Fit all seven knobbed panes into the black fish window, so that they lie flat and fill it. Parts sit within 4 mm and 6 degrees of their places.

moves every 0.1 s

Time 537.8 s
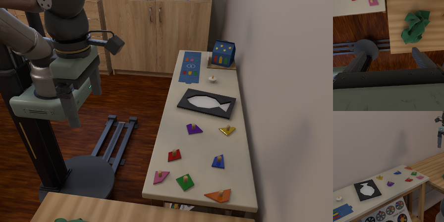C537 R458582363500600500485500401110e380532408

hold
B500498504
B500492515
B500485530
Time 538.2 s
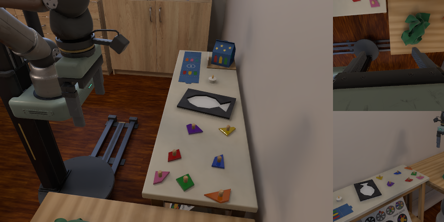C537 R462582363500600500488500401110e382532407

B500478544
B499472556
B497467564
B495465569
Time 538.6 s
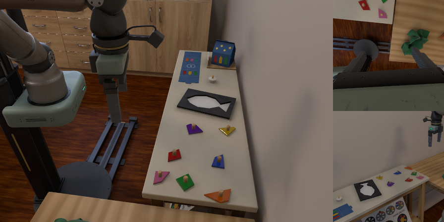C537 R478582368500600500506500400110e391532397

B493464571
B492466569
B491469565
B490473557
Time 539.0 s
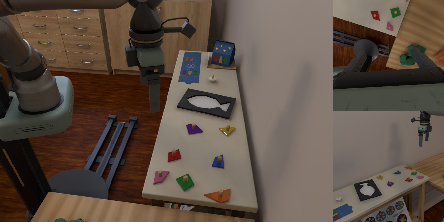C537 R493582376500600500527500404110e403532387

B491479546
B494486532
B496492518
hold
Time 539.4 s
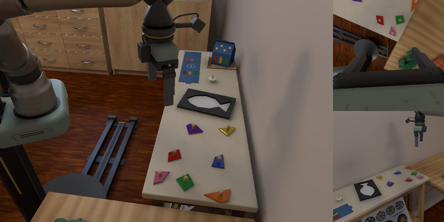C537 R498582381500600500535500406110e408532383

hold
hold
hold
hold
hold
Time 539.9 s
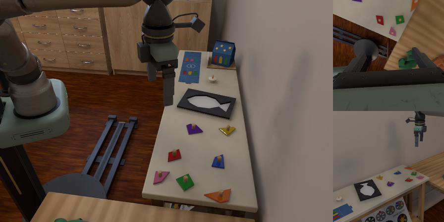C537 R498582381500600500534500406110e408532383

R500506499500501500482
R499514497500502500464
R498526494500503500500
R498537491500504500482
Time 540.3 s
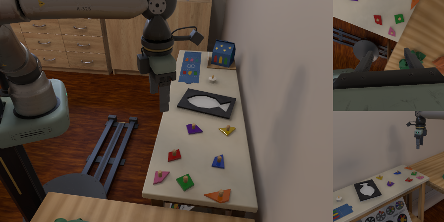C537 R497590379500600500531500405060e407534381

R498544490500505500500
R497548490500506500482
R497550491500507500500
R498551492500506500496
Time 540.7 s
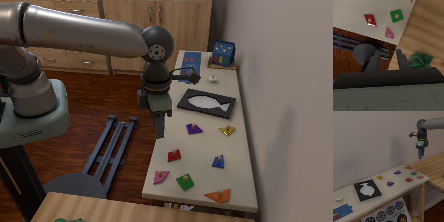C537 R496612375500600500522500402034e407539376

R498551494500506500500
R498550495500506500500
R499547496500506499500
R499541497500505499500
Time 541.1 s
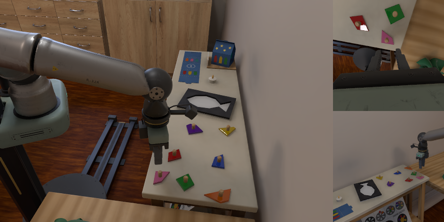C537 R496633373500600500513500401034e409547371

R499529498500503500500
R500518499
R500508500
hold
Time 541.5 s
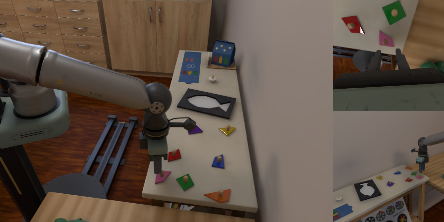C537 R495640372500600500511500401034e411551369

hold
hold
R504500501
R508500503
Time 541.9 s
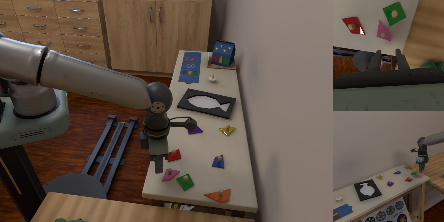C537 R497640373500600500512500401034e411551369

R515502506
R520503508
R518508508
R512513505
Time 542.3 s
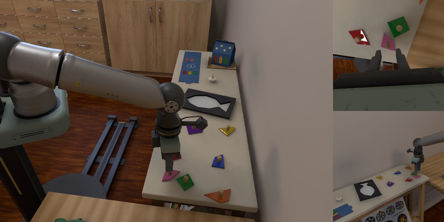C537 R504643376500600500511500401034e418554370

R506519502
R502522501
R500518500
R500512500
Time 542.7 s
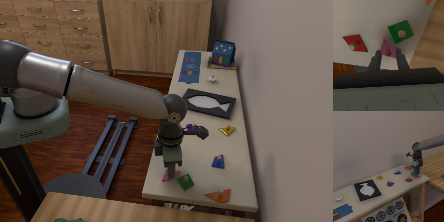C537 R505651376500600500511500401034e421559369

hold
R500501500
hold
hold
R500500500500500500476
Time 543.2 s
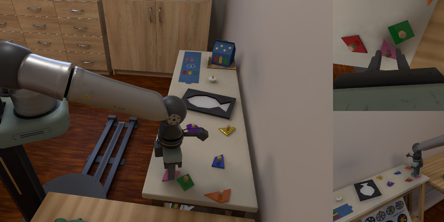C537 R505652376500600500512500401034e421559369

hold
hold
hold
R500499500
R500494500500499500496
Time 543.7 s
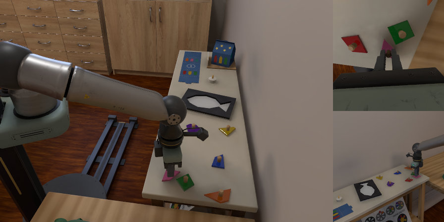C537 R505651376500600500512500401013e421559369

R500487501500498500500
R502477504500493500500
R504471509500487500500
R509475520500483500500
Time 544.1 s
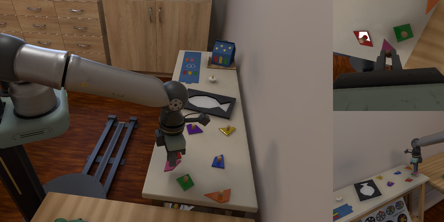C537 R506641379500600500526500403013e420555371

R514484531500482500500
R518492542500479500500
R521497547500477500500
R522500549500477500500
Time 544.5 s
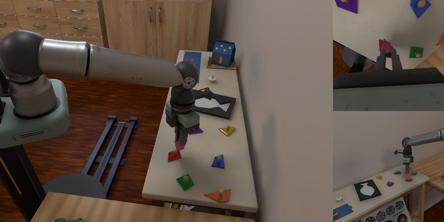C537 R515638398500600500556500417013e428555376

R522500550500477500500
R522500550500477500500
R522501549500477500500
R522501549500476499500
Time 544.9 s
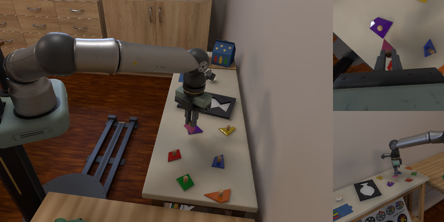C537 R524638420500600500581500442013e441559384

R522500549500476499500
R522500550500477500500
R522500550500477500500
R521500549500477500500
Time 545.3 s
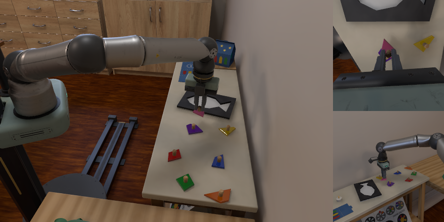C537 R534638442500600500597500474013e454565397

R522500549500477499500
R522500549500476499500
R521500549500476500500
R521501547500478500500
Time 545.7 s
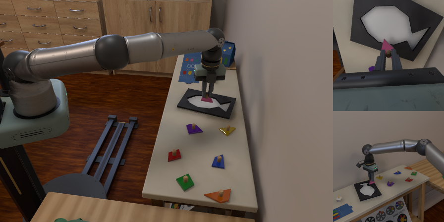C537 R543638463499600500599501510013e465571414

R519503543500480499500
R514505532500485499500
R509507520500490499500
R504508509500495500500
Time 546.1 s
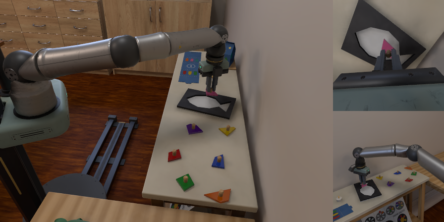C537 R549641475500600500595500530013e471577429

R501506502
R500505500
R500503500
R500502500
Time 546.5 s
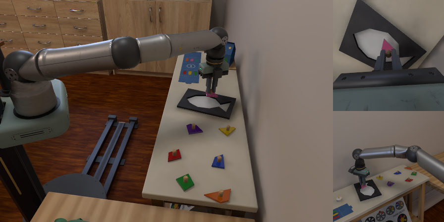C537 R549642476500600500595500531013e471578430

hold
hold
hold
R502501502
R505503505499500501500
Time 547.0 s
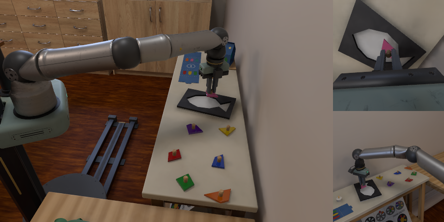C537 R550643476500600500595500531013e471579430

R504506505
R503508503
R502509500
R501511501
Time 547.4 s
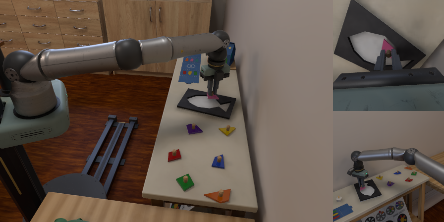C537 R551646477499600499595501531013e472581434

R500510501
R500507500
R501505500
R501504500
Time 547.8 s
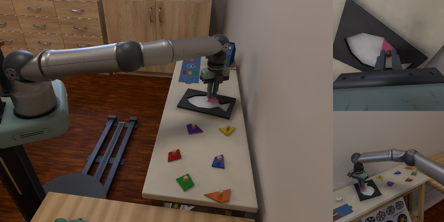C537 R551650477499600499595501531013e473583434

R501503501
R501501500500500500512
R500501500
hold
